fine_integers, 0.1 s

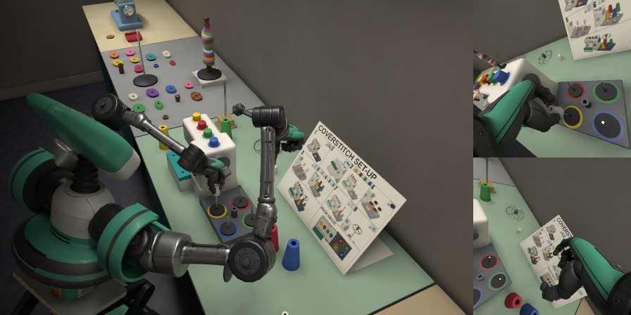R 519 -380 322, 1 0 -100, 100 0 1, 43, tips 15 7 119, 15 86 119, 7 43 74, -10 40 66, -21 39 60. L 453 -188 142, -1 0 -100, -99 -15 0, 13, tips 15 -31 124, 24 -58 125, 6 -60 125, -10 -43 56, -22 -42 51. Base. Camera -240 -777 1008, 63 46 -63, 59 -81 0
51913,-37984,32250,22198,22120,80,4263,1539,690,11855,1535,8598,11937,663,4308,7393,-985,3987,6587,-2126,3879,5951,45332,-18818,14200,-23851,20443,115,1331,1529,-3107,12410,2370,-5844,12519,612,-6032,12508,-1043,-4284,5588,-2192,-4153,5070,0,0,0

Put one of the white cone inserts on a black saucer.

51902,-37993,32265,22160,22141,64,4321,1552,695,11864,1533,8580,11935,664,4384,7323,-990,3987,6564,-2067,3891,5885,45457,-18857,13557,-23848,20444,122,0,1599,-4201,12109,2296,-5492,12412,635,-5293,12171,-1018,-4245,5590,-2151,-4151,5063,10,12,2
